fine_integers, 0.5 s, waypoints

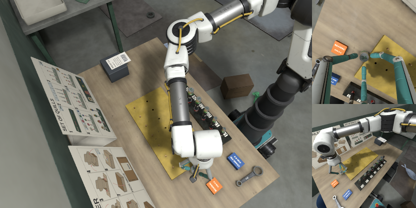R 544 33 63, -1 0 -100, 0 -100 0, 44, tips 0 -28 200, 24 14 200, -25 14 200. Base. Camera 765 130 946, -25 -43 -87, -82 57 -4
54413,3327,6349,-31404,-78,155,4366,0,-2810,19952,2448,1433,19967,-2450,1402,19965,0,0,0

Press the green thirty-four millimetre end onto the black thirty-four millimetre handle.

54413,3327,5349,-31388,-58,118,4370,0,-2784,19946,2451,1440,19962,-2459,1444,19958,2,49,3
